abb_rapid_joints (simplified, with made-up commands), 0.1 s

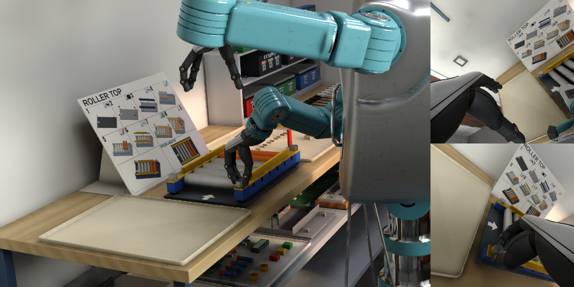R joints 30 6 -57 108 -14 -112 79, 412 -51 69, 0 1 -100, 87 -50 0, 17, tips 15 30 124, 21 63 125, 4 61 124. L joints 111 33 -86 128 72 -95 94, 412 89 336, 0 0 -100, -100 0 0, 96, tips 15 12 123, 21 -106 124, 4 -106 125. Torso joints 359. Base. Camera -131 1557 623, 34 -90 -26, -94 -33 -8
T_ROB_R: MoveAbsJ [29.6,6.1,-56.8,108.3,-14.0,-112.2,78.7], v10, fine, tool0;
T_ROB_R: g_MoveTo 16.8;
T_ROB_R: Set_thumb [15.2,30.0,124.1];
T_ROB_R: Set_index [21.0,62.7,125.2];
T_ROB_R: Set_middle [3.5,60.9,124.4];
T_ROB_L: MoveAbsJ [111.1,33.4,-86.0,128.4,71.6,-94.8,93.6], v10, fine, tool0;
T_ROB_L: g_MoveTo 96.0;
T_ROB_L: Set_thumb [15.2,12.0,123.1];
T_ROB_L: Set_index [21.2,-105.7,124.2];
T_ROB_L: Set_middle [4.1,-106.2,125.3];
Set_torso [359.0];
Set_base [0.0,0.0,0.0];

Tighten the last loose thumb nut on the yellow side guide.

T_ROB_R: MoveAbsJ [24.2,-3.3,-49.1,103.2,-27.5,-115.2,77.5], v400, fine, tool0;
T_ROB_R: g_MoveTo 1.9;
T_ROB_R: Set_thumb [17.2,48.0,119.1];
T_ROB_R: Set_index [20.3,52.1,121.9];
T_ROB_R: Set_middle [4.5,57.9,123.4];
T_ROB_L: MoveAbsJ [111.1,33.4,-86.0,128.3,71.5,-94.8,93.5], v10, fine, tool0;
Set_base [-0.1,-0.1,0.0];
